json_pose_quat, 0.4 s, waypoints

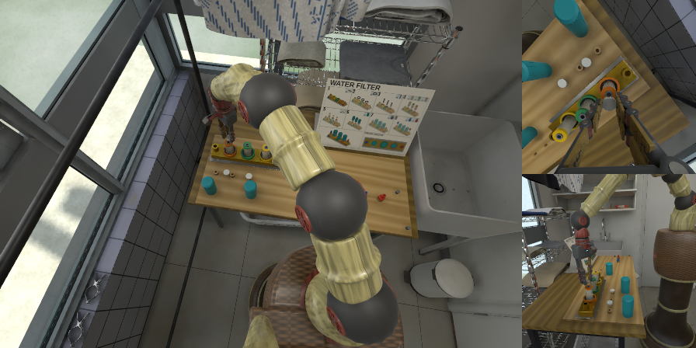R 665 367 164, 0 0 -100, 71 71 0, 27. Base. Camera 43 200 1069, 44 2 -90, 5 -100 0
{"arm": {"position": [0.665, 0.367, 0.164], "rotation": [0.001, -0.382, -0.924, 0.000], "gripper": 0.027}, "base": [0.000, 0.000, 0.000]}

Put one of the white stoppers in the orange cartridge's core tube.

{"arm": {"position": [0.658, 0.375, 0.158], "gripper": 0.001}}
